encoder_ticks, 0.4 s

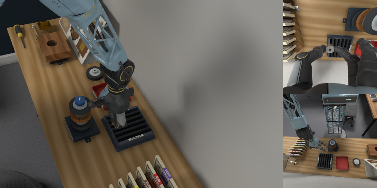R joints 38 47 24 116 -43 25 -69, 610 -175 1015, 1 1 -100, 2 100 1, 21, tips 0 -23 175, 30 94 177, 0 21 178, -30 95 176. Torso joints 743. Camera 297 -812 1944, 37 57 -74, 89 -45 9
2481,2586,2327,3369,1554,2335,1261,21,0,-23,175,30,94,177,0,21,178,-30,95,176,743

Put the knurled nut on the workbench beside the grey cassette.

2425,2643,2214,3291,1696,2296,1546,6,0,-6,168,30,95,176,0,-6,166,-30,96,176,743
